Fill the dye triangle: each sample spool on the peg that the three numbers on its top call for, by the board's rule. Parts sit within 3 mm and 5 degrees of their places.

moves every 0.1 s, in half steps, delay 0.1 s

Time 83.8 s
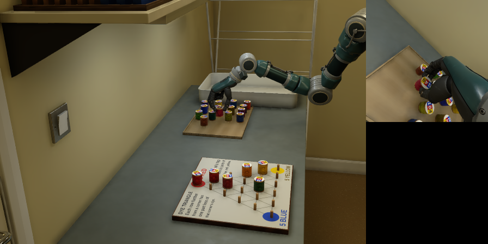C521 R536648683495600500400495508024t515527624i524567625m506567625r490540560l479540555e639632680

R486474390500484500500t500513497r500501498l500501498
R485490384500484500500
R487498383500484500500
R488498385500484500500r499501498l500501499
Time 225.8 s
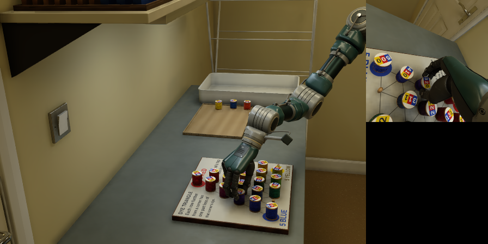C521 R539658525496600497425495435028t513525624i524569626m506569625r490543556l478542551e606620611

R501430515500508500500t501495500i500504500m500504500r500500503l500499501
R504414534500512500500m500502500r500499504l501498505
R504418563500516500500m500501500r500497504l500499504
R505434588500516500500t501499500r500499505l500499503
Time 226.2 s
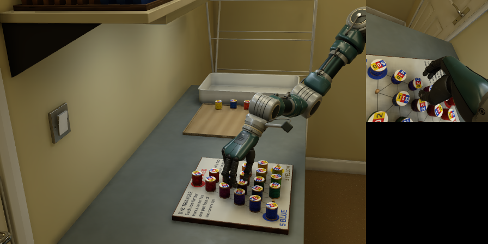C521 R539647528496600497422495438037t514521624i524573626m506573625r490542559l478540553e605620612

R503452606500516500500r500499505l500500502
R504462613500516500500r500500504
R503468615502518499500l501500502
R503468615502518499500r500500501
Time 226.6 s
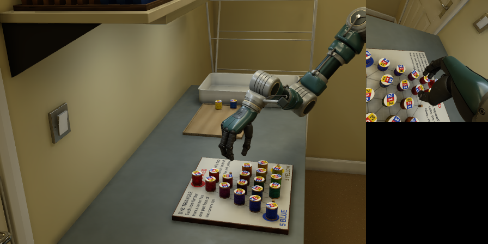C521 R539636548495600496415494447038t515520624i524573626m506573625r490540565l478540557e604623625

R503468615502516499500r500500501l500500502
R505472614502516499500
R503474615502516499500
R503476615500516500500l501499501
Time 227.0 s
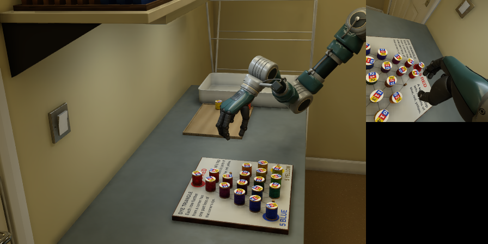C521 R539630570495600498410494458038t515520624i524573626m506573625r490540566l478540559e605625640

R504476617500516500500
R504480617502516499500
R504482617502516499500
R503484615500516500500
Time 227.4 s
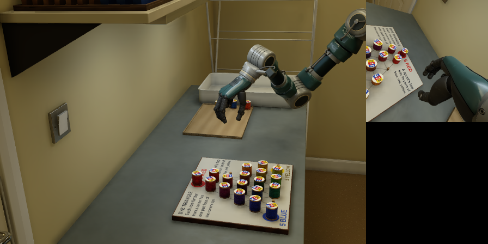C521 R539625594495600498405494468038t515520624i524573626m506573625r490540566l479539560e608626655

R503486615500518500500
R504490617502518499500
R504494617502516499500
R504498617502516499500
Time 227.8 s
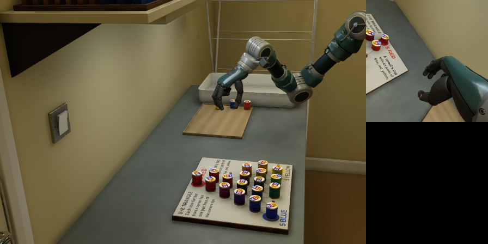C521 R539623617495600499402494480038t515520624i524573626m506573625r490540566l479539560e614626668

R504500617500516500500
R504502617500516500500
R504506617500516500500
R504510617502518499500
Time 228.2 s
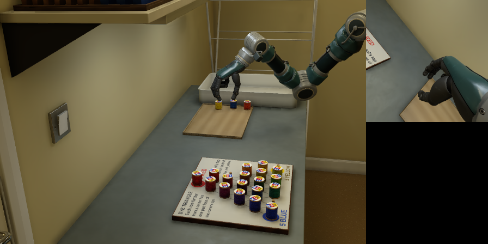C521 R539623641495600499401495490038t515520624i524573626m506573625r490540566l479539560e622626677

R504512617503518501500
R503514615503516501500
R503518615500516500500
R503520615500516500500
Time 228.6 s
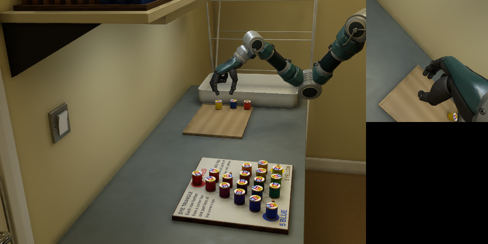C521 R539625665495600500400495502038t515520624i524573626m506573625r490540566l479539560e630627682

R505522614500518500500
R505524614503518501500
R504526613503516501500
R502528614503516501500
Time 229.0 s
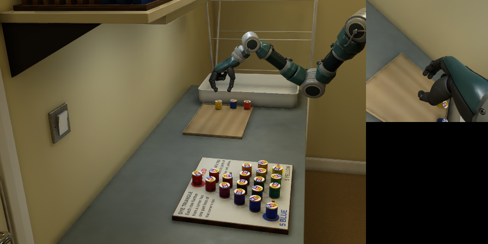C521 R539630688495600500401495514038t515520624i524573626m506573625r490540566l479539560e635627686

R502530612500516500500
R503532611500518500500
R503534611500516500500
R503538606503516501500
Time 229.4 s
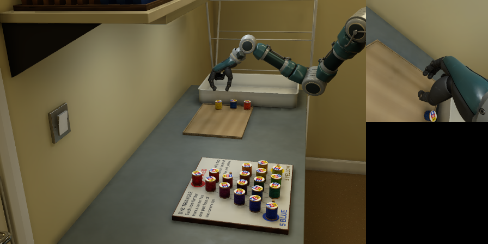C521 R539636711495600501403495525038t515520624i524573626m506573625r490540566l479539560e637625689

R503544593503516501500
R504550572503516501500
R502546544500514500500
R501536520500510500500
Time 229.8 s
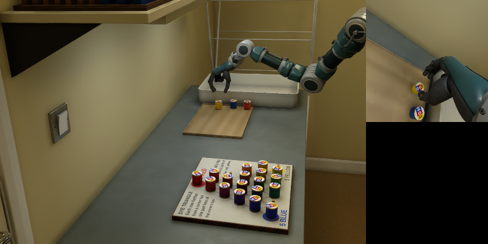C521 R539645730495600502406495535038t515520624i524573626m506573625r490540566l479539560e637623691

R500520504503506501500
hold
hold
R501498497500500500500
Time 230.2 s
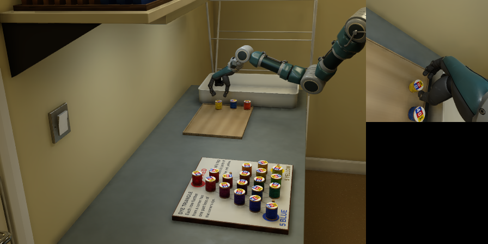C521 R539650733495600503408495539038t515520624i524573626m506573625r490540566l479539560e637624690

hold
R501508497
R498524496
R498536496
R498538496
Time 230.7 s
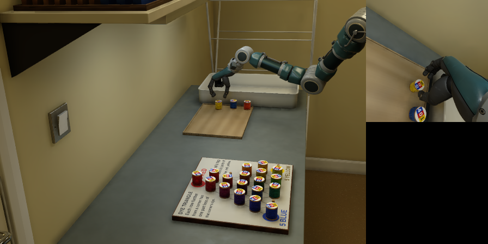C521 R539652733495600502408495539038t515520624i524573626m506573625r490540566l479539560e637624689

R501532497
R501524497
R502514499
hold
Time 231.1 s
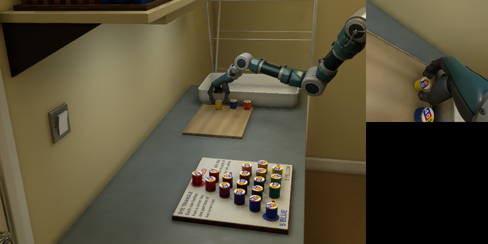C521 R539659733495600502408495540038t515520624i524573626m506573625r490540566l479539560e637626688

hold
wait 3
R502498495
hold
hold
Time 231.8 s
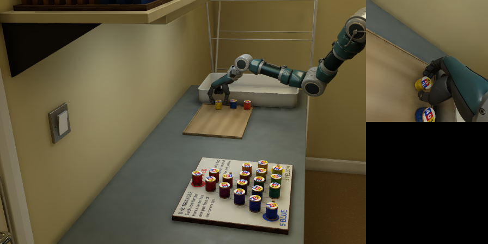C521 R539660733495600502408495540038t515520624i524573626m506573625r490540566l479539560e637626688

hold
Rt500503500i500496500m500497500
R501500497500498500500t500508500i500491500m500492500
Rt500506500i500494500m500494500
R502498499500498500500t500505499i500497499m500498499r500500499l500500499
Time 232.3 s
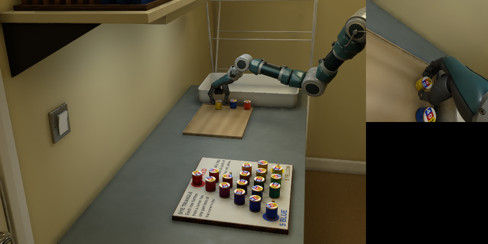C521 R539660733495600502408495539031t515523624i524569626m506570625r490540566l479539560e637626687

R502498499500498500500t501510497i499496498m500496498r500500497l500500498
R502496499t501514496i499494498m500494497l501500497
R501480497500498500500r500500497
R502456499500496500500m500493498r500500497l501501497
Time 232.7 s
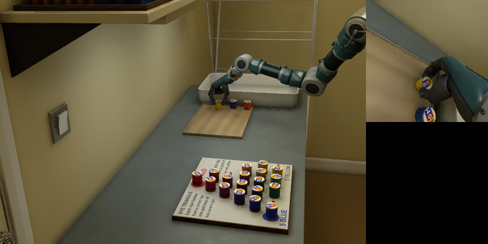C521 R539660733495600502408495538025t515527624i524566625m506568625r490540564l479539558e637626688

R502426499500490500500r500500497
R501408493500482500500r500500497l500500498
R500408466500478500500r500500497l500500498
R500424435500476500500
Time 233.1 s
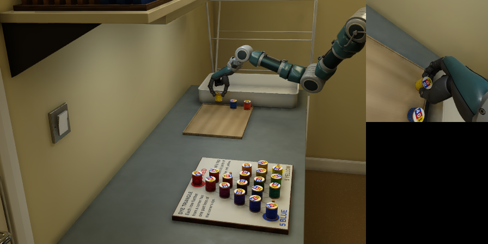C521 R539648732495600502405495532025t515527624i524566625m506568625r490540560l479540555e636622692

R501454402500476500500r500501498l500501498
R501480385500476500500
R501498376500476500500
R501498376498476501500r499501499l500501499
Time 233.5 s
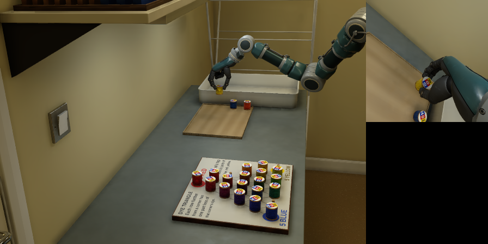C521 R539637716495600502401495516025t515527624i524566625m506568625r491541558l479540552e637623691

R503500375497476499500
R505500376497476499500
R510500376500476500500r500501499l500501499
R513498376500476500500
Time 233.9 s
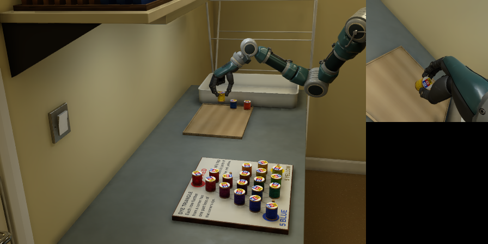C521 R539637694495600500400495501025t515527624i524566625m506568625r490541557l478541551e639627687

R515498377500476500500
R516498379498476501500
R521500379498476501500
R522500378497476499500
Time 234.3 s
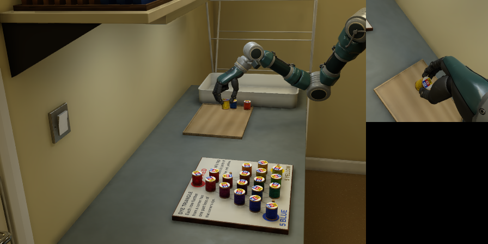C521 R542637666494600500402495483025t515527624i524566625m506568625r490542556l478542551e639630683

R528500380499476498500
R531498381500476500500
R536498382500476500500
R539498383498476501500t500511498r500501500
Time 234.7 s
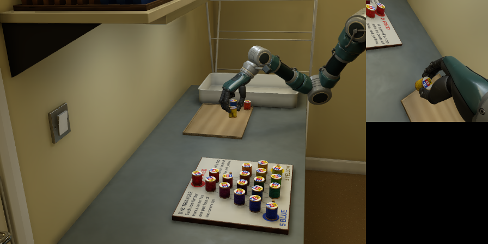C521 R547637642495600499406495467025t515527624i524566625m506568625r490542556l478542551e637632678

R541498384498476501500
R544500385500476500500
R547498386499476498500
R549498387499476498500
